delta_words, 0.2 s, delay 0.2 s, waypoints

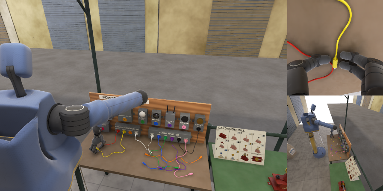R -441 1193 1224, -11 99 8, -61 0 -79, 24, tips 0 -24 158, 15 22 160, -15 23 160. Base. Camera 1197, -1 46 89, 100 1 0

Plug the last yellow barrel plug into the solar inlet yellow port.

R right 1 tipright 1 close 14t500507500i500492500m500491500 B500501500
